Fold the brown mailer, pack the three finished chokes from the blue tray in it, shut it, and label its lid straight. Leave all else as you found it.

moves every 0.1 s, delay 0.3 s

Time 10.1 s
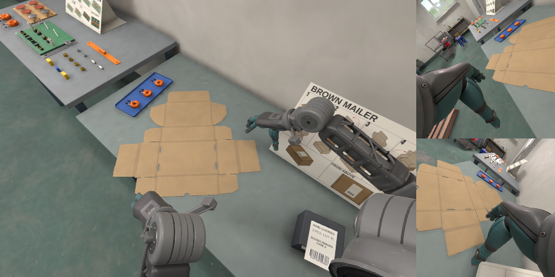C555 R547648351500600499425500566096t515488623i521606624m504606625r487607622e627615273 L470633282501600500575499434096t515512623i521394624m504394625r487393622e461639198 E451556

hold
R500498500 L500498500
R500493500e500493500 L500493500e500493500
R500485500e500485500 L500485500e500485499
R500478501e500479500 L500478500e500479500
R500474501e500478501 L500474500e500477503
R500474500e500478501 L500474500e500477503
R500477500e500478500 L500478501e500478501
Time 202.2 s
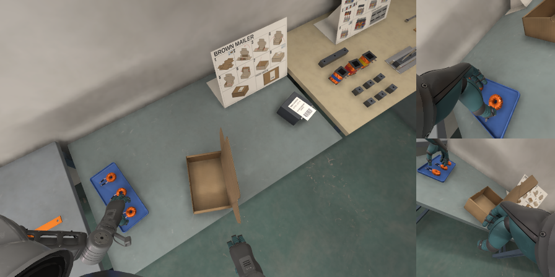C568 R522693222500600500467500594037t515521624i521572625m504573625r488573622e597612145 L416720256500600500511500401063t515492625i521415625m504414625r487414622e359604236 E526569

L499515500t500496500i500505500m500505500r500505500
Li500505500m500505500r500505500
Lt500496500i500505500m500505500r500505500
Lt500496500i500505500m500505500r500505500
Lt500496500i500504500m500505500r500505500
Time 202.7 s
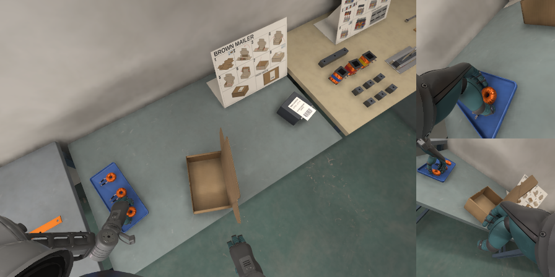C568 R522693222500600500467500594037t515521624i521572625m504573625r488573622e597612145 L415732255500600500510500401047t515486625i521423625m504423625r487422622e364611232 E526569

Lt500501500i500499500m500505500r500506500
Li500499500m500505500r500506500
Lm500505500r500506500
Lt500492499i500504500m500501500r500502500
L500497500t501484498i500508499m500501499
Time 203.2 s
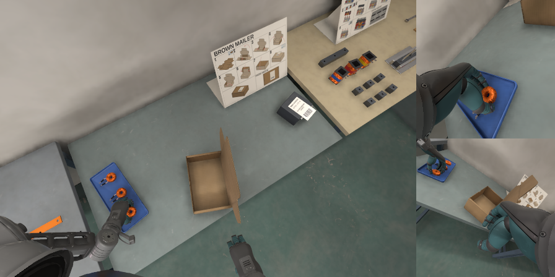C568 R522693222500600500467500594037t515521624i521572625m504573625r488573622e597612145 L415732256500600500510500401042t515485625i521426625m504429625r487431622e364611232 E526569

L500491500t501482497i500509499m500502499
L500473501t501488498i500507498m500504498
L501455500t501488498i499509498m500506498r500502500
L502446500t501487498i499510498
L506447501500501500500t501485497i499510498
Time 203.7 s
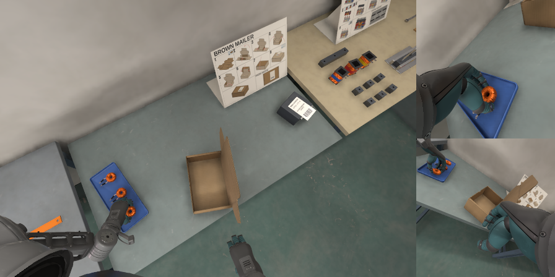C568 R522693222500600500467500594037t515521624i521572625m504573625r488573622e597612146 L416724256500600500510500401038t515482624i521427625m504429625r487433622e362607234 E526569

L520455503500504500500t501483497i500511498m501506499
L535466506501507500500t501482497
L547481508501509500500
L552493509500510500500m500507498
L554499510500510500500
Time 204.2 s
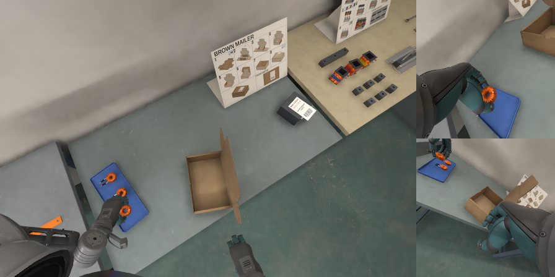C568 R522693222500600500467500594037t515521624i521572625m504573625r488573622e597612145 L423702257500600500505500400038t515482624i521427625m504430626r487435622e356595242 E526569

L555500510500511500500
L555499510500511500500
L554499509500511500500
L554499509500511499500
L554499509499511499500
